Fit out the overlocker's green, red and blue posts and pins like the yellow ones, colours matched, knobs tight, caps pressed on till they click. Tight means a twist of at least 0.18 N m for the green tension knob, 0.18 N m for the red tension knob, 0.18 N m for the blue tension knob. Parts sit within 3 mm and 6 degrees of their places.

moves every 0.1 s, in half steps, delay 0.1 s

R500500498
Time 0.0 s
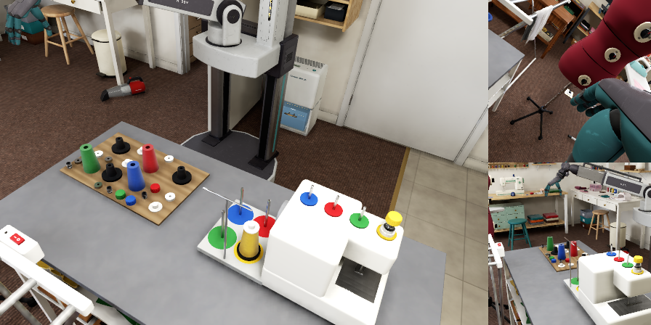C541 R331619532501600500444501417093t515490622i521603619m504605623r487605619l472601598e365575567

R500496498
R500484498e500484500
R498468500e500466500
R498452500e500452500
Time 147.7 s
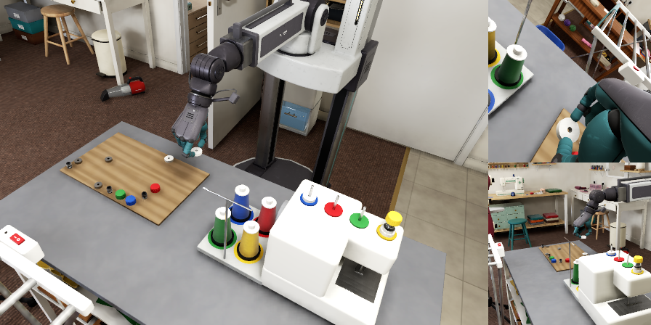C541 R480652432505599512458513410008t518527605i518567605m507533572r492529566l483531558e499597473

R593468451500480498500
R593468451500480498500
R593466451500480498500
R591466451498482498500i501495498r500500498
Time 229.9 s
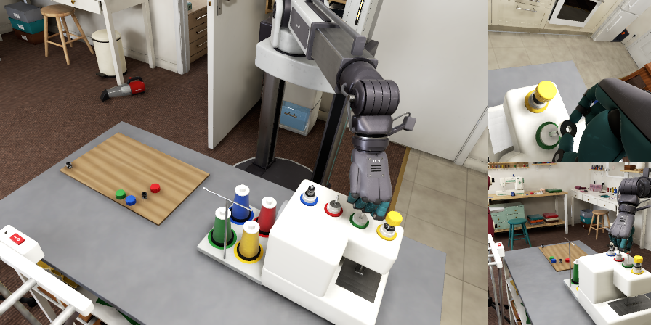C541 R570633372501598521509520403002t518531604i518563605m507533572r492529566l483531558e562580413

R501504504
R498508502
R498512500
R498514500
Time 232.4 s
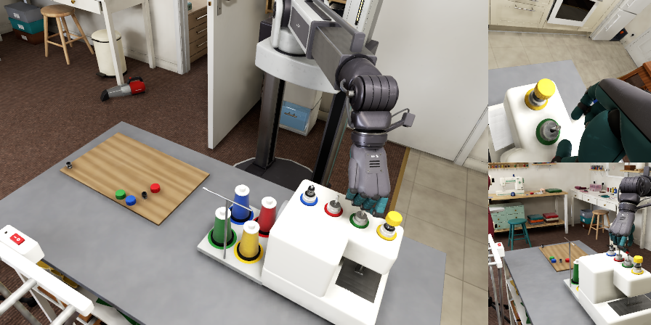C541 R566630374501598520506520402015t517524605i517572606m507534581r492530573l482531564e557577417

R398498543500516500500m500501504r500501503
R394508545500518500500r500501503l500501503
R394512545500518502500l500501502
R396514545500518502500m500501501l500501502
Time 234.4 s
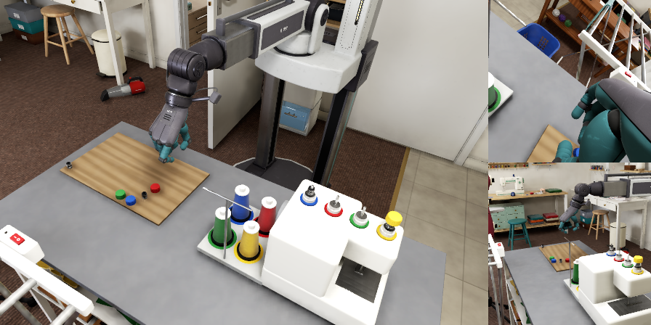C541 R459646422510598514448517416016t517523604i517572606m507537587r492531578l482532570e478592461

R398526545500516502500
R398526545500516502500
R400528542500518502500
R400530542500518502500
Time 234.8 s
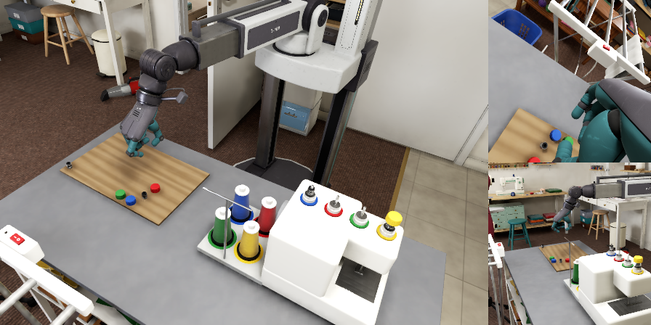C541 R438652431511599513438517424016t517523604i517572606m507537587r492531578l482532570e462597467

R400532544498516502500
R402534544498516502500
R404536542500518502500
R402540542500518502500
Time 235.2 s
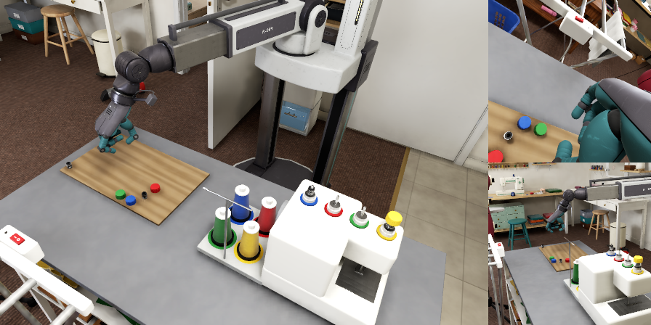C541 R417659441512599510429516432016t517523604i517572606m507537587r492531578l482532570e446604473

R404540542500516502500
R406544541500516502500
R406546541500518502500
R409546539498518502500
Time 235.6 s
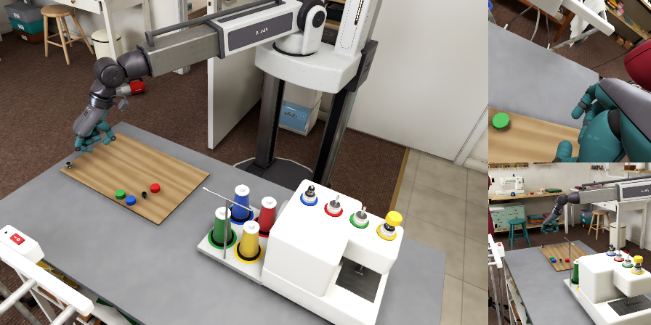C541 R397668450513599509421516441016t517523604i517572606m507537587r492531578l482532570e429612479

R413548538498516502500
R417548537500516502500
R421550535500514502500
R428552531500510502500
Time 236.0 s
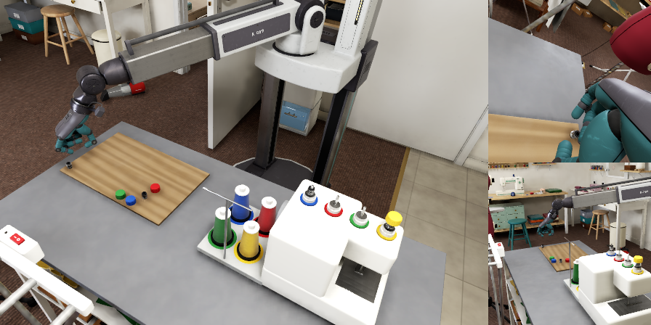C541 R379678458513599507414515451016t517523604i517572606m507537587r492531578l482532570e414621483

R436552528
R455550518500502502500
R470544512
R487526504
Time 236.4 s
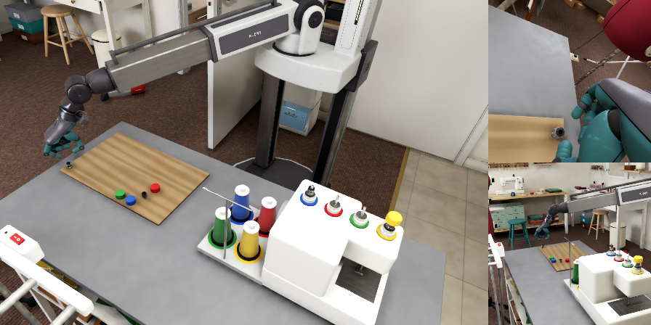C541 R367689463513599506412514454016t517523604i517572606m507537587r492531578l482532570e404630486

R496510503
hold
hold
hold
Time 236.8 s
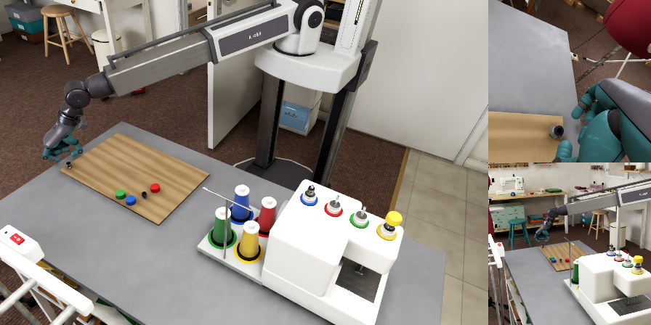C541 R366691464513599506412514454016t517523604i517572606m507537587r492531578l482532570e404632487

hold
R502500498
hold
R502500498
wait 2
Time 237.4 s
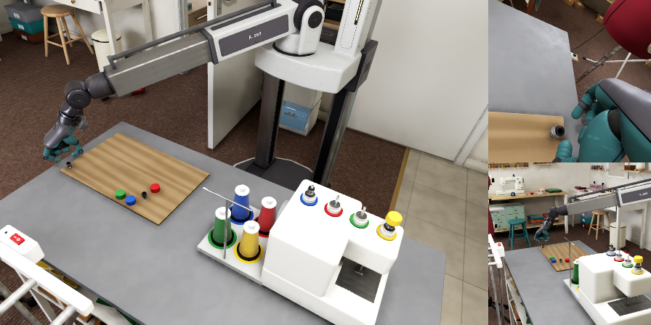C541 R366691463513599506412514454016t517523604i517572606m507537587r492531578l482532570e404632486

hold
R500510498t500501500i500499500
R499520496t500504499i500496498m500499498r500499498l501500499
R499524494t500501500i500498500m499500500r499500500l500500501
R499522496t500501500i500498500r500500499l501500500
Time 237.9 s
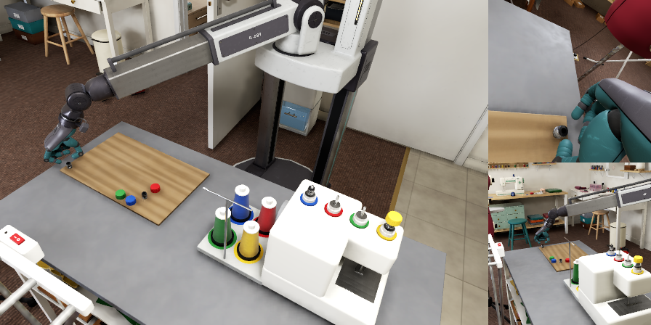C541 R366694463513599506412514454012t517526604i517570605m506536586r492531578l482532570e404634486

R500522498t500503499i500496499m500499497r500499497l501500498
R500520500t500499500i500499500m500500501r500500499l500500501
R500512500t500499500i500501500m500500501r500500501
Rm500501502
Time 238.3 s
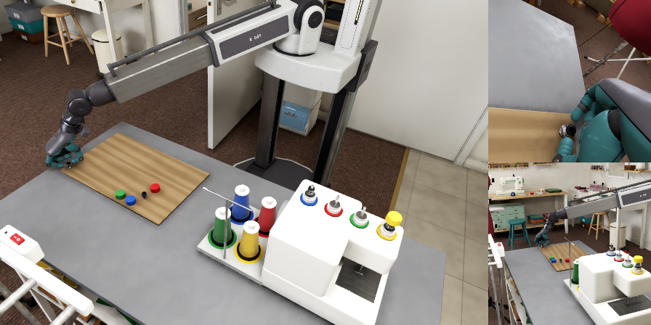C541 R366698463513599506412514454012t517526604i517569605m506536586r492531578l482532570e404638486

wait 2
Rt500503500i500497500
Rt501505500i501495500r500500499
hold
Ri500495499
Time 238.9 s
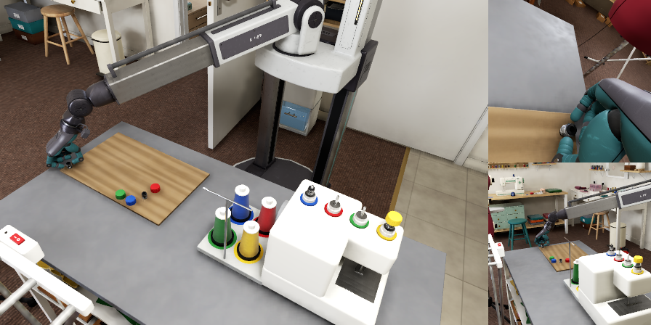C541 R366698463513599506412514454007t517529604i518566605m506536587r492531578l481532571e404638486

Rt500502500i500495499
Ri501495499
Rt500502500i501495499
Rt500503500i501496499
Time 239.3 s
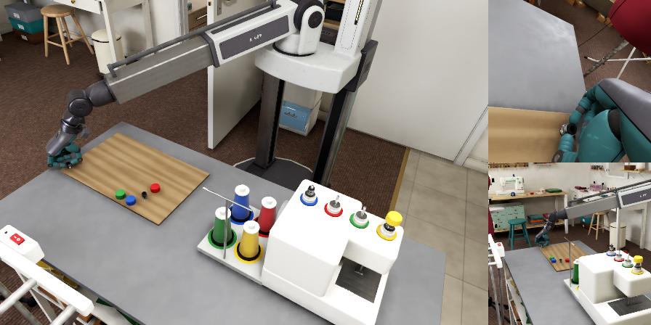C541 R366698463513599506412514454003t518531604i519561604m506536587r492531578l481532571e404638486

Rt500501500i499500500
Rt500502499i500498499m500499498r500500498l501500498
R500496500m500498496r500499496l502499496
R500492500t500503498i501496498m500498496r500499496
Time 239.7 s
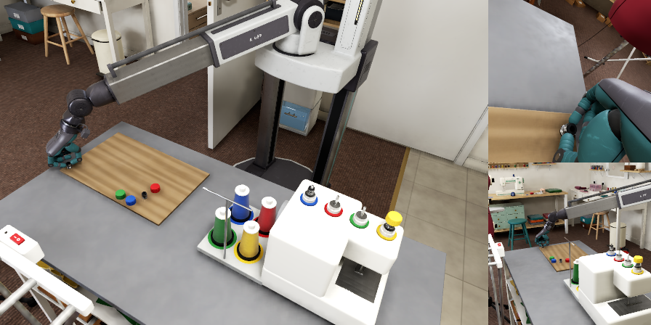C541 R366698463513599506412514454000t518533604i519560604m506536585r492531577l482532569e404638486

R500486498i501496498m500498496r500499496l502499496
R500482498t500502499m500498496r500499496l501500497
R500478500m500498496r500499496l501500497
R500476500m500499496r500499496l501500498
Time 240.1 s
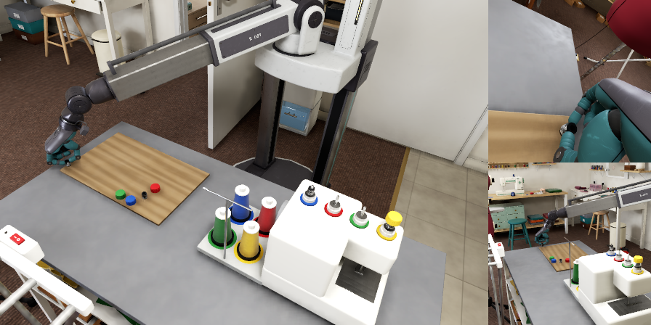C541 R366694463512599506412514454000t518534604i519560604m506533580r492530572l483531564e404634486

R500480500r500499496l501500498
hold
Rm500500498r500500497
hold
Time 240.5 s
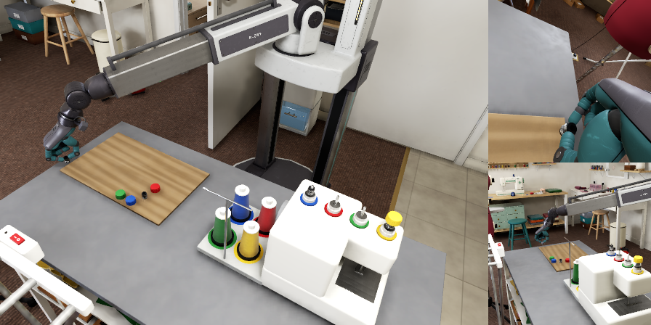C541 R366692463513599506412514454000t518534604i519560604m506533576r492529569l483531562e404632486

hold
R517478493500496500500t500502499i501495498m500500498r499500497l501500499
R538458485500490500500
R567448476500486500500m500500498l501500499
R586450468498484500500m500500498r500500497
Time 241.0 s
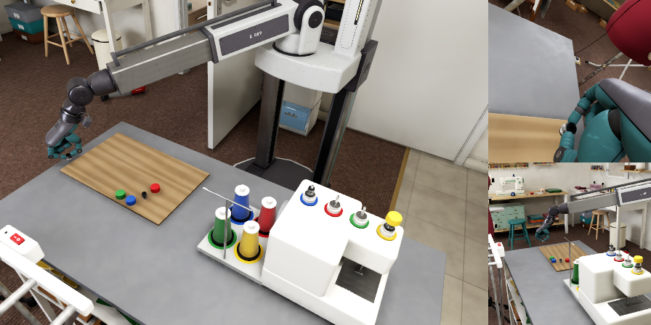C541 R374685460512599507415514449000t518534604i519560605m507533575r492529568l483530560e411626485

R595452465498482500500l501501499
R599458462500482500500
R601462461500482498500
R601464463498482498500
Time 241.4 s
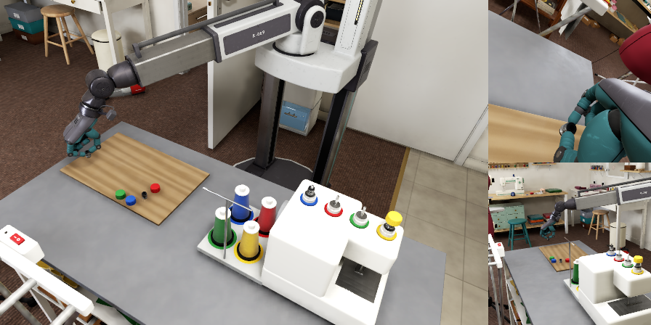C541 R394675452510599508422513438000t518534604i519560605m507533573r492529566l483531559e429618481

R601466461498482498500
R603468461500482498500
R603468461500482498500
R603466461498482500500
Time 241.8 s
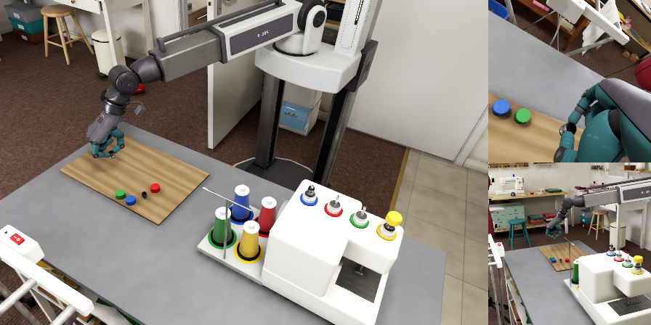C541 R416668444509599508431512429000t518534604i519560605m507533573r492529566l483531559e447611477

R603466461498480500500
R603468461500480498500
R601470461500482498500
R601468461498482498500
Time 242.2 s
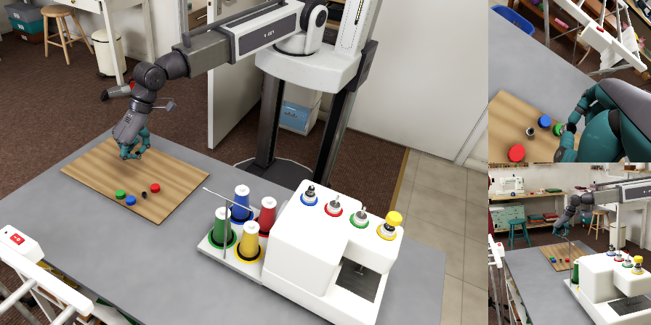C541 R435662437508599509440512421000t518534604i519560605m507533573r492529566l483531559e461607475

R601468463498482498500
R601468463498482498500
R601468461500482498500
R601468461500482498500
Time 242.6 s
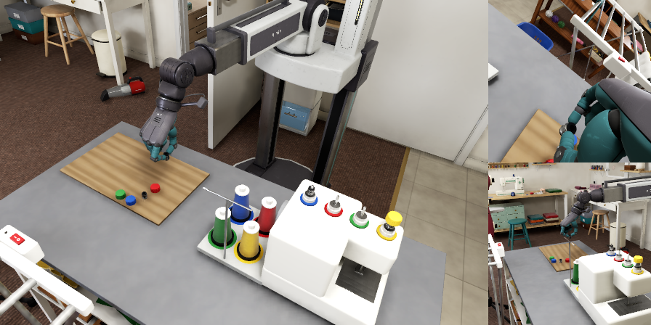C541 R460654428506599509453511412000t518534604i519560605m507533573r492529566l483531559e482600469

R601468461498482498500
R603466461498482498500
R603466461498482498500
R601468461500482498500
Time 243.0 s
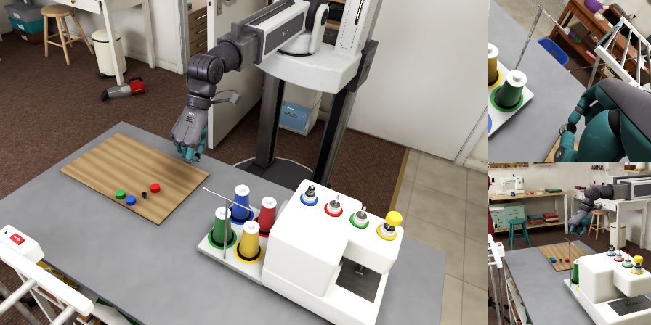C541 R479648421505600509463510408000t518534604i519560605m507533573r492529566l483531559e494595466

R599468462500482498500
R601468461498480498500
R601468463498480498500
R599468462498482500500
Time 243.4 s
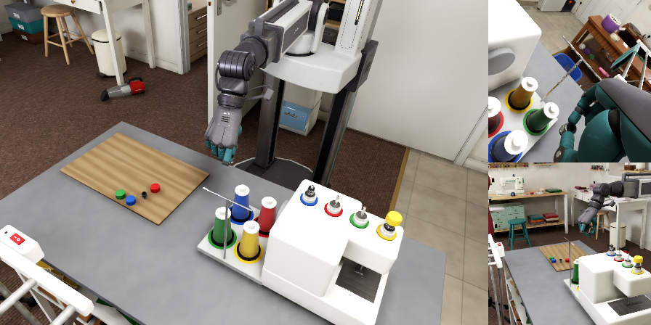C541 R501641413504600508476509403000t518534604i519560605m507533573r492529566l483531559e510590460

R599468462500482500500
R596470460500482498500
R594472459498484498500
R592474459498484498500
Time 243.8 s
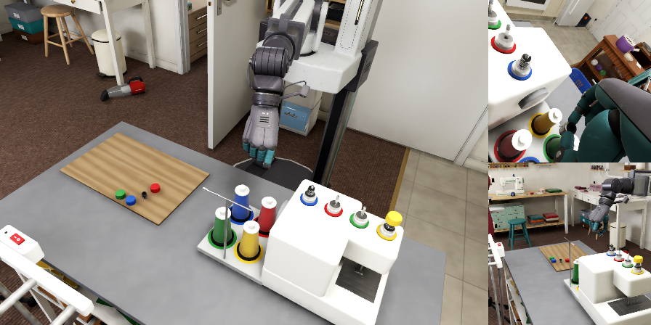C541 R525634404502600508490508401000t518534604i519560605m507533573r492529566l483531559e528583452

R590476457498482498500
R583480454500484498500
R579486451500488498500
R574490448i500494496r499500498
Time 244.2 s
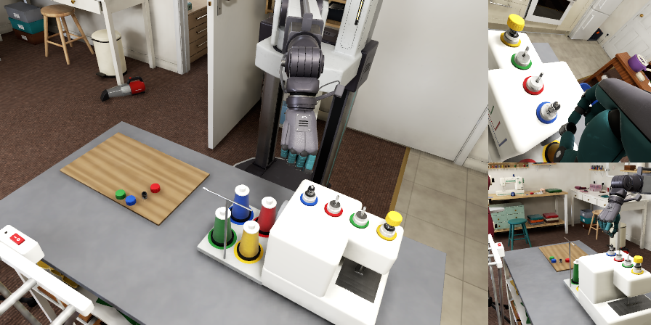C541 R541630396501600508501508400000t518534604i519560605m507533573r492529566l483531559e538580445

R567496443498496498500
R556502441
R539510444
R524514453
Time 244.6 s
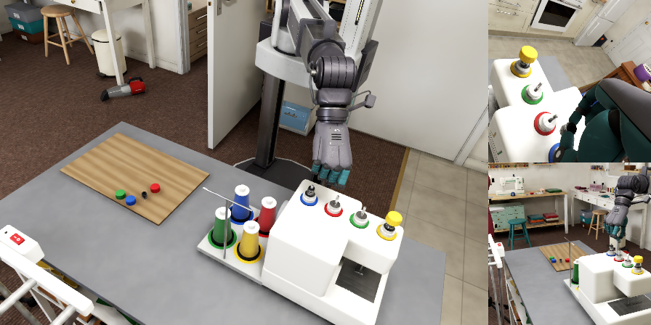C541 R556630382501600508503507400000t518534604i519560604m507533573r492529566l483531558e551580431

R510510474
R501504492
hold
hold
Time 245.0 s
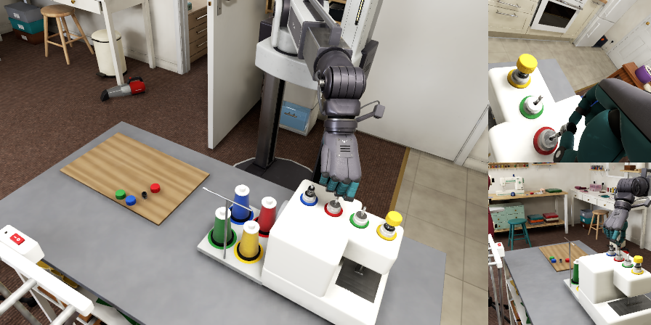C541 R557631379501600507503507400000t518534604i519560604m507533573r492529566l483531558e552581428

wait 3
R496498501
hold
R496500501
hold
hold
R498504500
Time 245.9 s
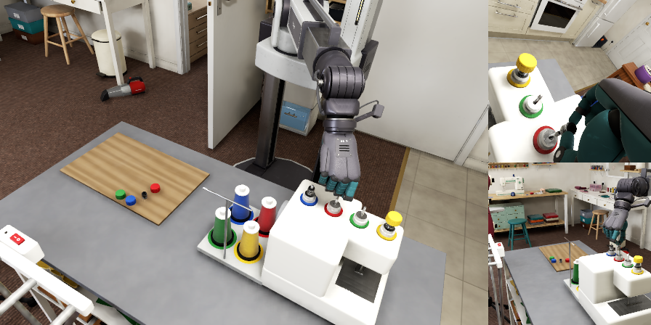C541 R557631379501600507503507400000t518534604i519560604m507533573r492529566l483531558e552581428

R498510502
R498512502
R498512500
R498512500
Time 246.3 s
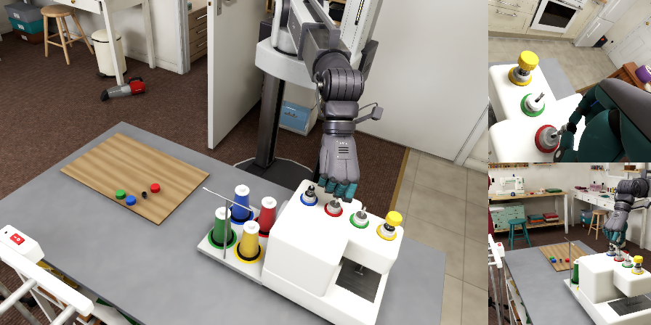C541 R557633379501600507503507400000t518534604i519560604m507533573r492529566l483531558e552583428

R498512500
R498508500
hold
hold
